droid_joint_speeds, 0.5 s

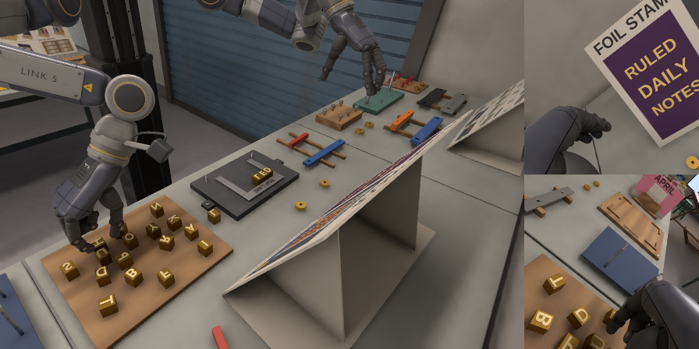R joints 56 86 -110 106 57 -101 142, 416 -342 913, 0 1 -100, 4 -100 -1, 15, tips 15 26 124, 15 68 126, 6 43 74, -10 40 66, -22 39 59. L joints 40 73 -57 100 48 -98 40, 543 187 1089, 0 0 -100, -100 0 0, 96, tips 15 12 123, 21 -106 124, 4 -106 125, -13 -107 122, -28 -104 102. Torso joints 605. Base. Camera 826 -433 1305, -51 63 -59, 75 66 5

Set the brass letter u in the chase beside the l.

[0.03, -0.04, -0.03, -0.05, -0.03, 0.02, 0.02, 0.85, 0.000, 0.000, 0.000, 0.000, 0.000, 0.000, 0.000, 0.000, 0.000, 0.000, 0.000, 0.000, 0.000, 0.000, 0.000, 0.00, 0.00, 0.00, 0.00, 0.00, 0.00, 0.00, 0.00, 0.000, 0.000, 0.000, 0.000, 0.000, 0.000, 0.000, 0.000, 0.000, 0.000, 0.000, 0.000, 0.000, 0.000, 0.000, 0.000, 0.000, 0.000, 0.000]
